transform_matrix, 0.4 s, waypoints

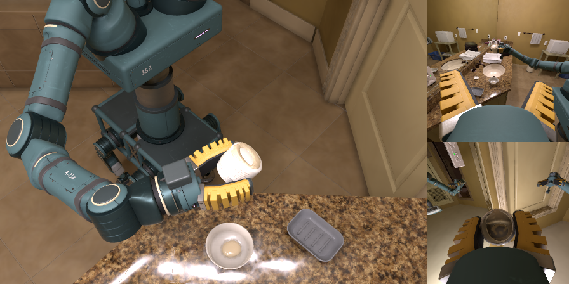R 653 -299 377, 46 88 15, -89 46 -1, 49. L 539 195 471, 18 -98 -7, -98 -18 -11, 87. Camera 834 -550 890, -39 42 -82, 72 70 2
right matrix: 0.073 -0.887 0.456 0.653 0.129 0.461 0.878 -0.299 -0.989 -0.006 0.148 0.377; gripper: 0.049
left matrix: -0.094 -0.978 0.185 0.539 -0.088 -0.176 -0.980 0.195 0.992 -0.109 -0.069 0.471; gripper: 0.087

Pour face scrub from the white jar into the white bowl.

right matrix: 0.073 -0.885 0.460 0.656 0.138 0.465 0.874 -0.299 -0.988 0.000 0.156 0.233; gripper: 0.040
left matrix: -0.092 -0.978 0.185 0.541 -0.088 -0.177 -0.980 0.195 0.992 -0.107 -0.070 0.470
